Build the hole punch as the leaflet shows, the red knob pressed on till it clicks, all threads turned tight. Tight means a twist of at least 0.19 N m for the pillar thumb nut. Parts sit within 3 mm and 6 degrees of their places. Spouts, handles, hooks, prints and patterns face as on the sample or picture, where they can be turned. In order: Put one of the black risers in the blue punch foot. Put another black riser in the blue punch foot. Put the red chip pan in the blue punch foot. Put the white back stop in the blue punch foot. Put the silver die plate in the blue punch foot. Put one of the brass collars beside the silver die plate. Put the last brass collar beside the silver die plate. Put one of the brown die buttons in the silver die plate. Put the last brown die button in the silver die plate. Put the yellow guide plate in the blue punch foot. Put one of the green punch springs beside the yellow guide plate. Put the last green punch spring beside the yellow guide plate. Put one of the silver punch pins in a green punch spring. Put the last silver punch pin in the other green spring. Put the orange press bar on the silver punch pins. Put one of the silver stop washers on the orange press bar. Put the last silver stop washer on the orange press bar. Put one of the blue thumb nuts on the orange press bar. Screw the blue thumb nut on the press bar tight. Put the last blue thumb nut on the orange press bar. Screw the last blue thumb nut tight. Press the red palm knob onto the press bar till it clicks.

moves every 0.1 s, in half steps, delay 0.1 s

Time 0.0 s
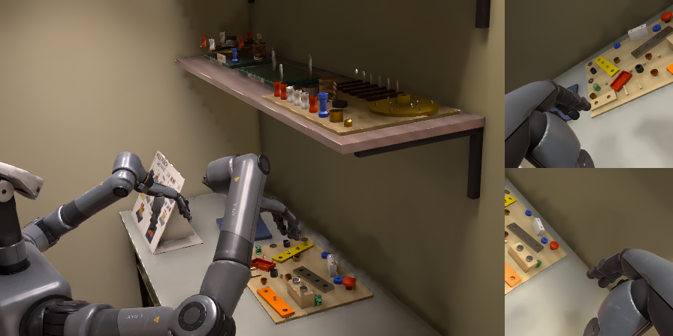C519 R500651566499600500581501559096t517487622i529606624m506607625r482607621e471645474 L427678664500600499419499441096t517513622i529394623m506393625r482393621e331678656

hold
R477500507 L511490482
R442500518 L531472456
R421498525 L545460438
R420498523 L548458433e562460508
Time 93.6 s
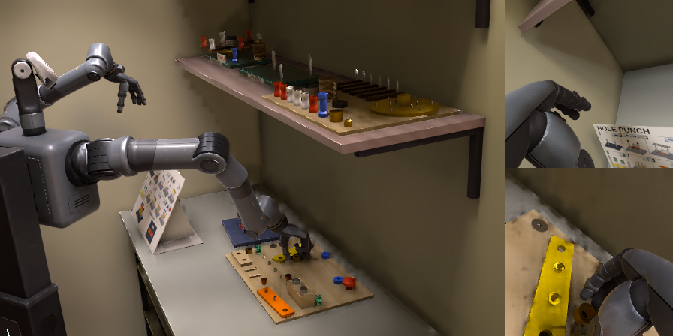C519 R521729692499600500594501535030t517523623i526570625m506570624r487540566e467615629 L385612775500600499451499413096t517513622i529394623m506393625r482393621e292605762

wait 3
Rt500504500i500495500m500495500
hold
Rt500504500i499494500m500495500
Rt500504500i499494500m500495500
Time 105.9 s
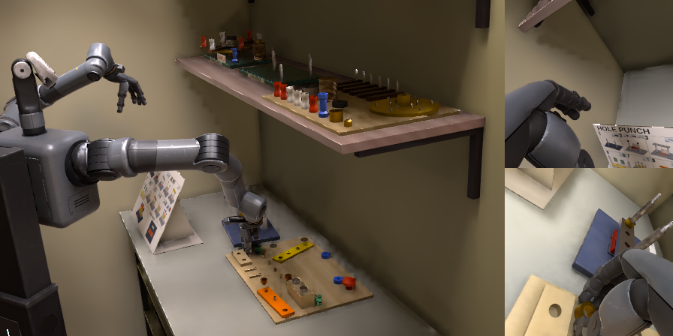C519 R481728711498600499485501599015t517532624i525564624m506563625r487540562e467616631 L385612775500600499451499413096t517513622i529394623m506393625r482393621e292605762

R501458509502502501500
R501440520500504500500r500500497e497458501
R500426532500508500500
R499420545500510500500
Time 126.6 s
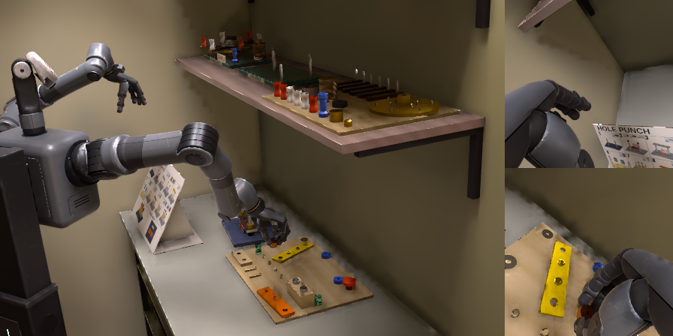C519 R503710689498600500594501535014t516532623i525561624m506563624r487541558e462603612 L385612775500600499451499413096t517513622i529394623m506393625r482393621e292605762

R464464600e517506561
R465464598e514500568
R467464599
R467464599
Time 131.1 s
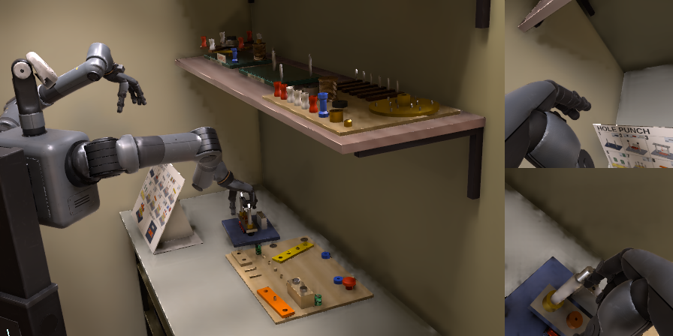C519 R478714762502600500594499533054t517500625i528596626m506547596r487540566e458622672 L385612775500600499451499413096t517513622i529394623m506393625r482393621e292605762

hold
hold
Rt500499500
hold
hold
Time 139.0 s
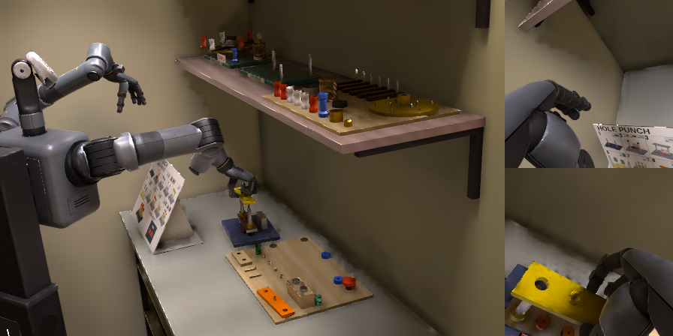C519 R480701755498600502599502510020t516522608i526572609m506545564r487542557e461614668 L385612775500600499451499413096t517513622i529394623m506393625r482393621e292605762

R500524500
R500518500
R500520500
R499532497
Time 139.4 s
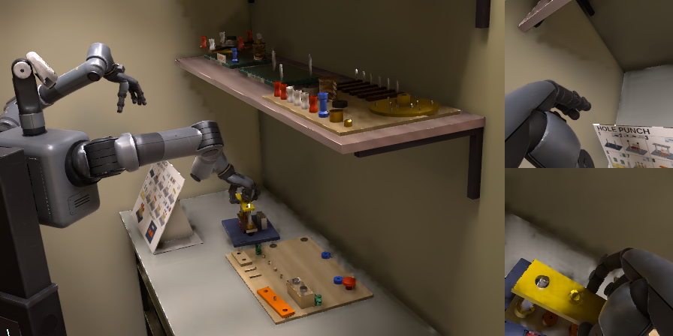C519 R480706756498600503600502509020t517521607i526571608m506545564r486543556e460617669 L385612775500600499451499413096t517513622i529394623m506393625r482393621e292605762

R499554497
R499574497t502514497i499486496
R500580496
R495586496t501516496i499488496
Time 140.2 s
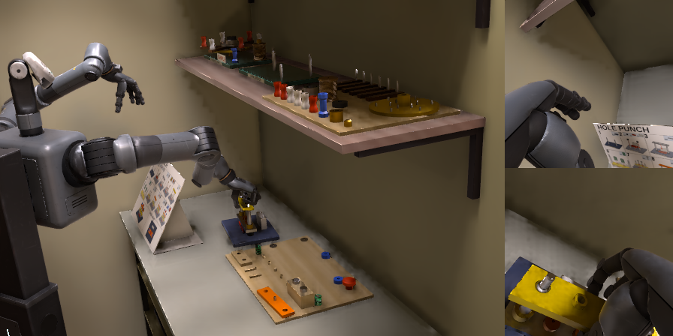C519 R482711756501600501600499510006t517530607i525560606m506545559r486543556e458621672 L384612774500600500451500413096t517513622i529394623m506393625r482393621e292606762

Rt504514494 L500498500
R503502497 L499498497
Rt504510496i500492496
R503498497500500500500t501504499i500497499m500500501
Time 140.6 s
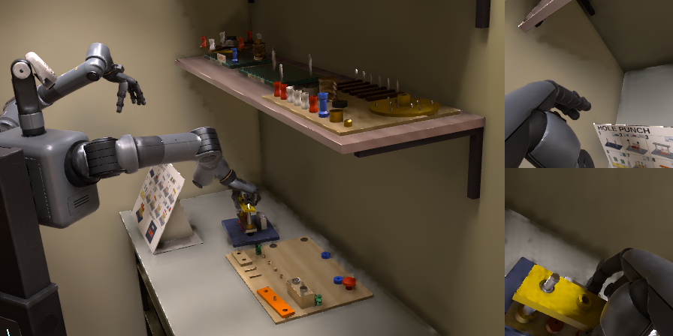C519 R482712757501600502600499510004t516531606i525559607m506545562r486543556e458622672 L385612775500600500451500413096t517513622i529394623m506393625r482393621e292605762

R500498496499498502500t499499500i500500499m500501500 L503502499
R496496494499496502500t499498500i500501500
R494496493499494502500t499498500i500501500
R491496494497494501500t500497500i500502500 L499498497
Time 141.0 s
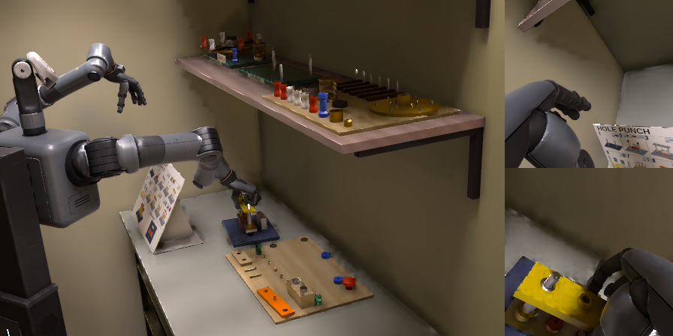C519 R482712757501600502599499511007t515530607i525561607m506546562r486543556e459621671 L385613776500600499451499413096t517513622i529394623m506393625r482393621e292605762

R490496494497494501500t500494501i501505499m500499501r500499502
R488498493497494501500t502492500i501507500m500498506r500499505
R490498494t502493500i500507500m500497510r500499505
R491498494500498500500t503495500i501505501m500498512r500499505
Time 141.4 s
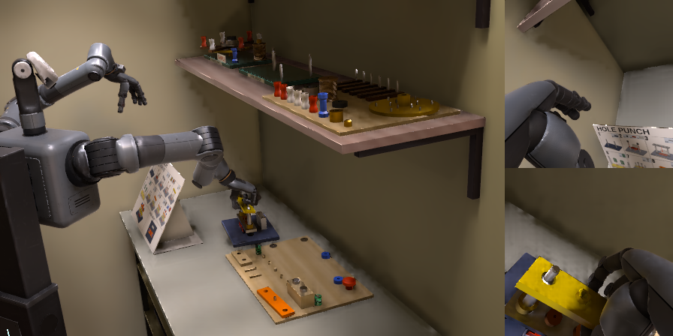C519 R481711756500600500599500516016t515523608i526567608m506546563r487542558e459621670 L386612775500600499451499413096t517513622i529394623m506393625r482393621e292605762

R495502496500498500500i500503501m500499509r500499505
Rt501501500i500499500m500501507r500499505
R500500500t500505499i500495499m500500499r500499501 L500500500
Rt500506499i500494499m500500497r500500497
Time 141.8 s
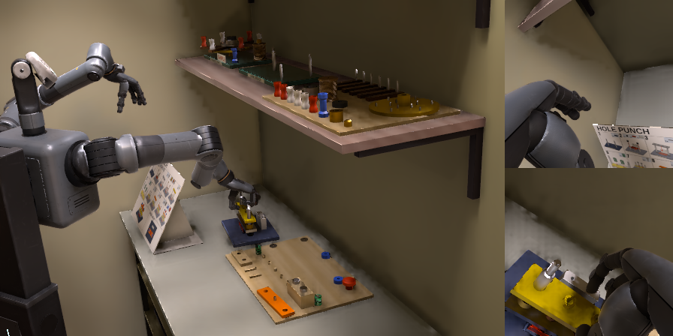C519 R480711755501600500599500517023t518519608i526573609m506543575r487541565e459620670 L385612775500600499451499413096t517513622i529394623m506393625r482393621e292605762

Rt499501500i500499500m500500499r500500501
R497498501t499500500i500500501
Ri500502501m500500502
L500500500
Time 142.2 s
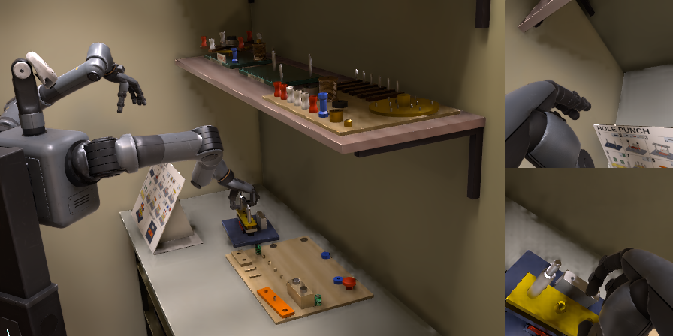C519 R480711755501600500599500517017t517522607i526569608m506544574r487541565e460620670 L385612775500600499451499413096t517513622i529394623m506393625r482393621e292605762

Rt500500501i500502501m500500501
R501500498t500496507i500508509m500502507
Rt500484514i502521515m500509529
Rt500473514i502527513m500536546
R500500500t500472508i502526505m500558540
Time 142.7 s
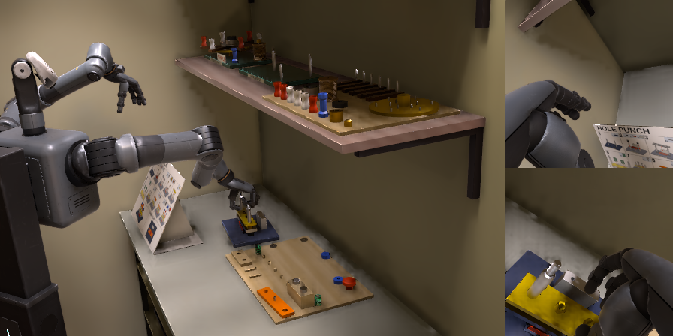C519 R480711755500600500599500517023t517520611i526575615m506544579r487541566e460620669 L385612775500600499451499413096t517513622i529394623m506393625r482393621e292605762

Rt500479502m500553521
hold
Ri500502499m500512499
hold
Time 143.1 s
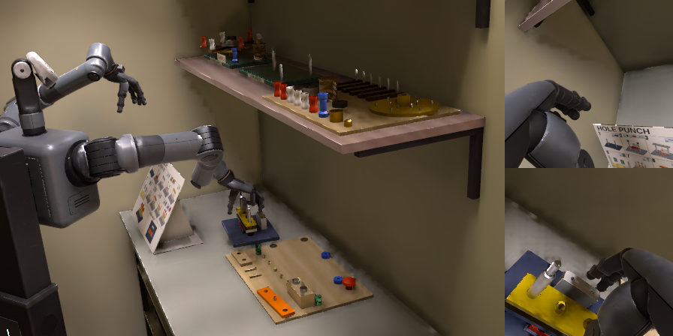C519 R480711755500600500599500517096t517490622i529605624m506600625r487541566e460620669 L385612775500600499451499413096t517513622i529394623m506393625r482393621e292605762

Ri500501500
Rm500501500
Ri500499500
Rt500509502i499493502m500497501
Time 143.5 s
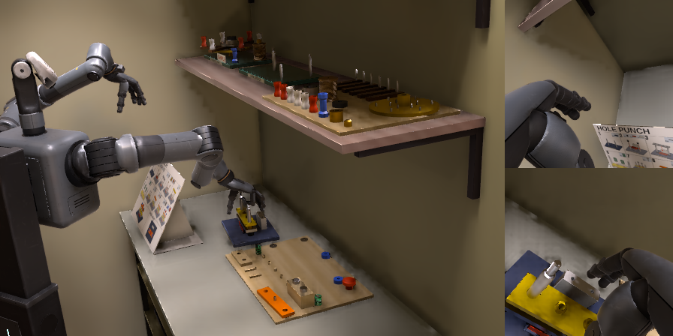C519 R480711755500600500599500517096t517488622i529607623m506607624r487541566e460620670 L385612775500600499451499413096t517513622i529394623m506393625r482393621e292605762

R500490500t500514502i499488501m500491500
R501476498t500517501i499485501m500488500
R501462492t500513500i499488500m500489500e507470488
R503454482t500511500i499489500m500488500 L501500498
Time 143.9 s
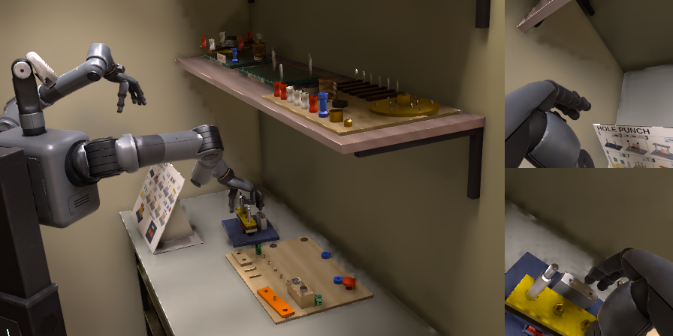C519 R480709755501600500598500517080t517500624i528594625m506599625r487541566e460619669 L385612775500600499451499413096t517513622i529394623m506393625r482393621e292605762

R508466464500502500500t500512500i499489500m500488500
R513488445500504500500t500515500i499489500m500488500
R517506425499504502500t500514500i499489500m500488500
R520516413499504502500t500510500i499488500m500488500
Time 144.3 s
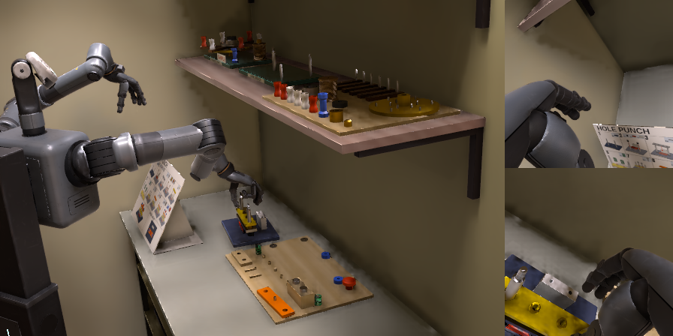C519 R482702748501600500599499516051t517515624i527580625m506584625r487541566e463613661 L385612775500600499451499413096t517513622i529394623m506393625r482393621e292605762

R522522407499504502500t500501500i499494500m500488500
R520526407499504502500t500502500i500495500m500495500e511488434
R519530409501504503500m500495500
R518534410502504501500t500505499i500496499m500498499
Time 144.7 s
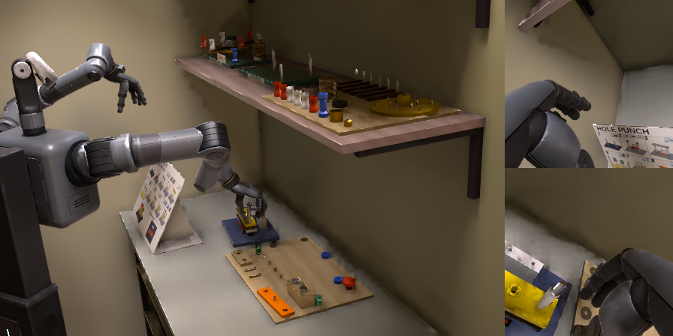C519 R486707728499600500599501513031t517523624i526570625m506571625r487541566e467611646 L385612775500600499451499413096t517513622i529394623m506393625r482393621e292605762

R516538422500504500500t500501500i500499500m500498500
R512538442m500499500
R508536464499502502500t500499500
R502528484
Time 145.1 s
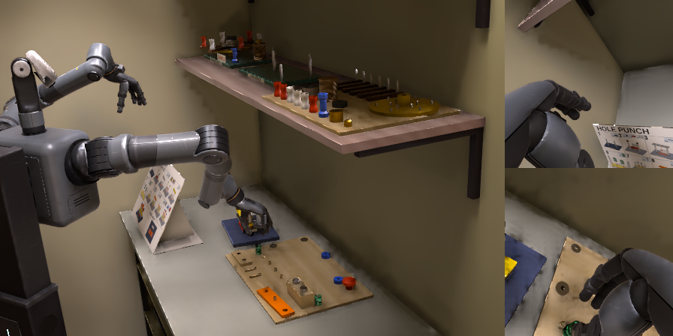C519 R490715711499600501599501510027t517525623i525568625m506569625r487541566e467612635 L385612775500600499451499413096t517513622i529394623m506393625r482393621e292605762

R500516496
hold
hold
hold
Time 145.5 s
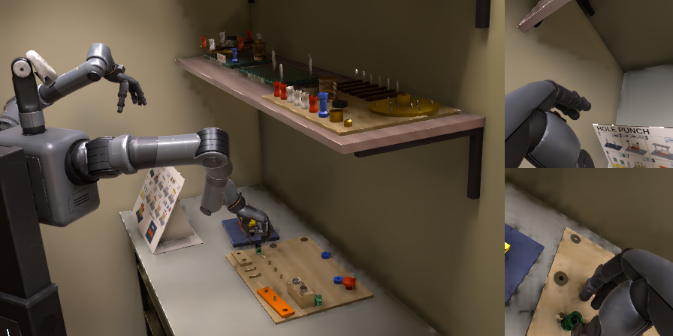C519 R490719709498600500600502510027t517525623i525568625m506569625r487541566e467613634 L385612775500600499451499413096t517513622i529394623m506393625r482393621e292605762

R500508500
R500518500
R500530500501500498500
R500534500e502514518
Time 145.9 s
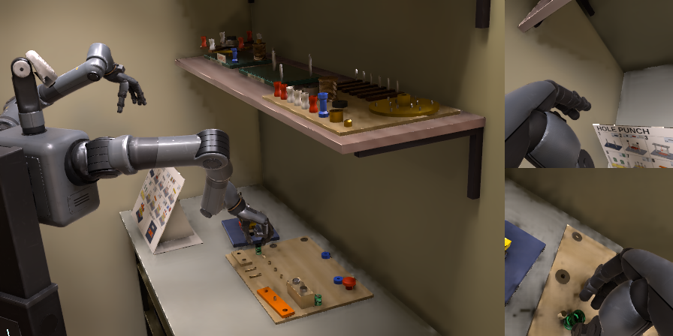C519 R490721709498600500600502510027t517525623i525568625m506569625r487541566e467614635 L385612775500600499451499413096t517513622i529394623m506393625r482393621e292605762

R500528500
R500516500
R498508499
hold
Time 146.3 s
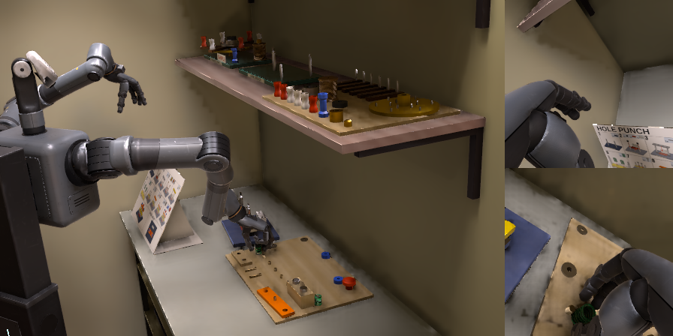C519 R490727708499600501600501509027t517525623i525568625m506569625r487541566e467617638 L385612775500600499451499413096t517513622i529394623m506393625r482393621e292605762

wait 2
Rt500504500i499494500m500495500
hold
Ri499494500m500495500
Rt500503501i499494500m500495500
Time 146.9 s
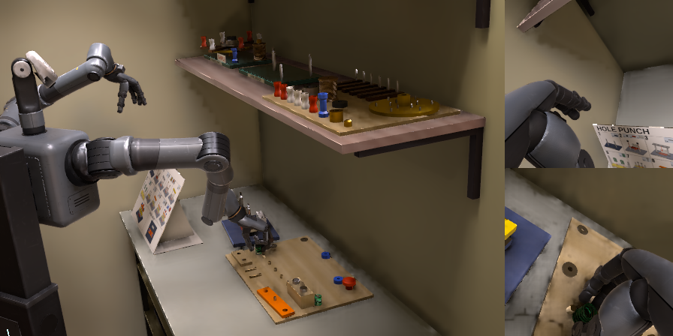C519 R490727709499600501600501510020t517527623i525564625m506565625r487541566e467617638 L385612775500600499451499413096t517513622i529394623m506393625r482393621e292605762

Rt500503501i499494500m500495500
Rt500504500i499493499m500495500
Rt500503499i500498499m500499499
Rt501507498i500497499m500498499r500500499
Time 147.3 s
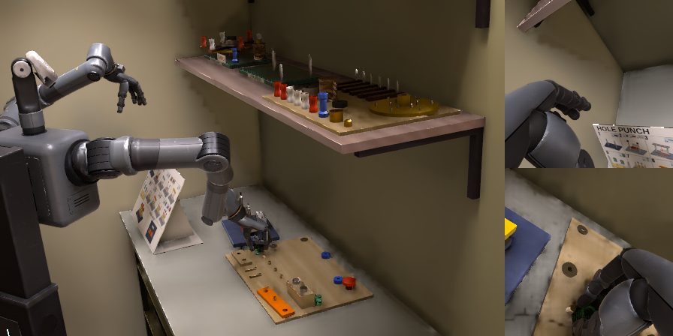C519 R490727709499600501600501510014t517529624i525558625m506560625r487541566e467617638 L385612775500600499451499413096t517513622i529394623m506393625r482393621e292605762

Rt501510497i500497498m500497498r500500497
hold
R500494500i500495499m500496499r500500497
R499484502m500495498r500500497
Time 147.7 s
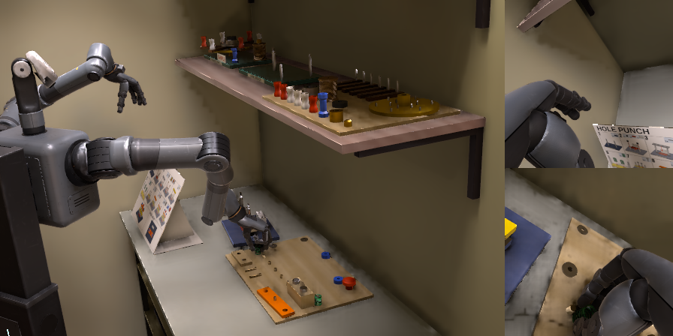C519 R490727709499600501600501510012t517531623i525559625m506561625r487541564e467617638 L385612775500600499451499413096t517513622i529394623m506393625r482393621e292605762

R498466510500494500500
R496448520500488500500r500500497
R493436534500478500500
R488426551500466500500r500500497
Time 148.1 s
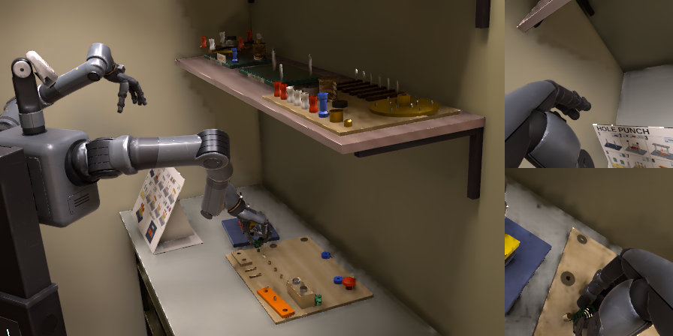C519 R489720711499600501599501514012t517531623i524558625m506560625r487541561e467614636 L385612775500600499451499413096t517513622i529394623m506393625r482393621e292605762

R484422567500458500500
R485426571500454500500e496468509
R482430577500450500500i500495498r500501498
R481434581500450500500
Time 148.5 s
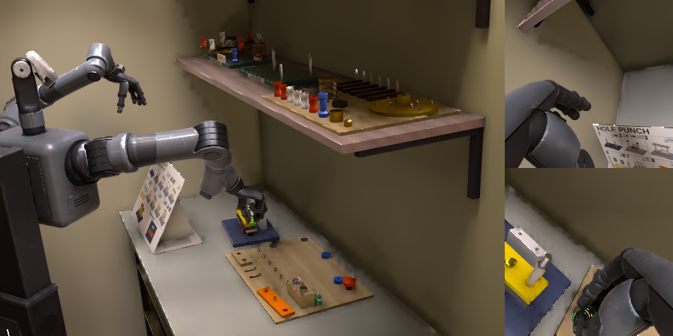C519 R486704724499600501590501543012t517531623i524558625m506560625r487541558e467607635 L385612775500600499451499413096t517513622i529394623m506393625r482393621e292605762

R480446582500448500500
R482464583500446500500
R486490574500454500500
R489520556500466500500
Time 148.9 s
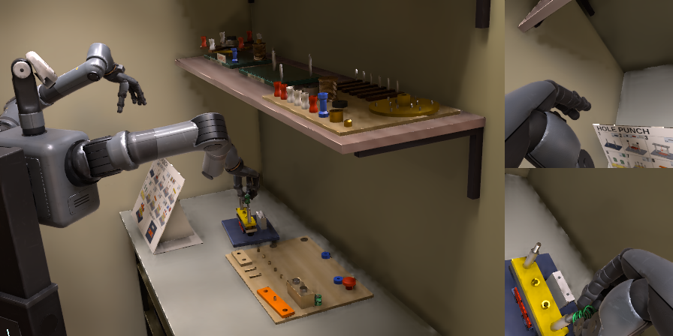C519 R482692743499600500566501575012t517530623i524558625m506560624r487542557e466604642 L385612775500600500451499413096t517513622i529394623m506393625r482393621e292605762

R494548532502478501500
R497568512e500536528
R500566500500498500500e499536523
R501550496e500528511
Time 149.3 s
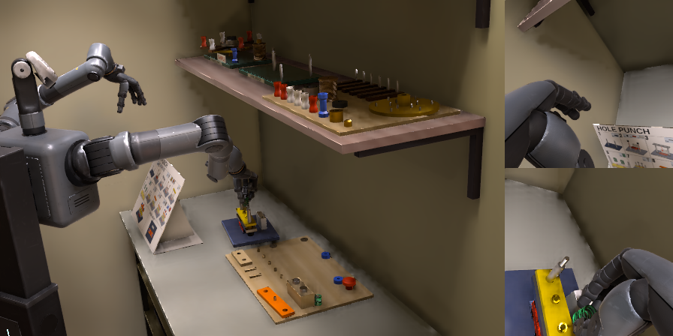C519 R481701751498600500551501586012t517530623i524558625m506560624r487542557e466609650 L385612775500600499451499413096t517513622i529394623m506393625r482393621e292605762

R501528498
R498510499
hold
hold
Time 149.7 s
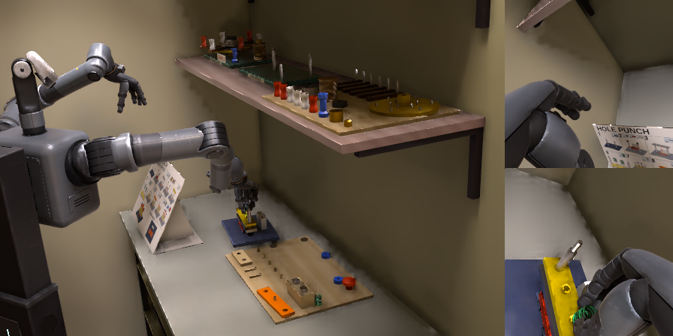C519 R481708751498600500551501586012t517530623i524558625m506560624r487542557e466613652 L385612775500600499451499413096t517513622i529394623m506393625r482393621e292605762

hold
hold
R499506502502500501500
R499512504504500501500
R499510502
